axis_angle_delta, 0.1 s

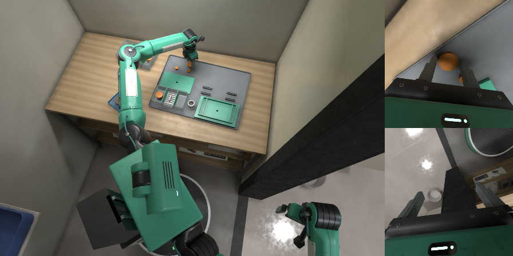R 434 -334 1092, 0 0 -100, -53 85 0, 110. L 584 657 830, 1 0 -100, -4 -100 0, 51. Base. Camera 111 -166 2014, 19 34 -92, 85 -52 -1

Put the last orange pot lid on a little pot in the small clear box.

right position: 0.0 0.0 0.0
left position: -0.1 0.0 -1.3
base: 0.0 0.0 0.0
